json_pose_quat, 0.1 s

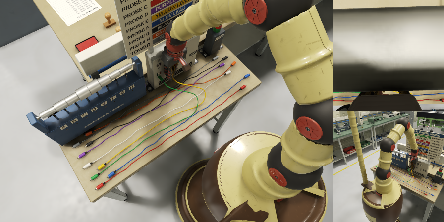R 582 -12 108, 7 0 -100, 2 -100 0, 12. Camera 146 345 986, 32 -25 -92, -58 -81 2
{"arm": {"position": [0.582, -0.012, 0.108], "rotation": [0.001, -0.999, -0.009, -0.036], "gripper": 0.012}}

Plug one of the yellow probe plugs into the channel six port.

{"arm": {"position": [0.579, -0.012, 0.109], "rotation": [0.002, -0.999, -0.009, -0.033], "gripper": 0.027}}
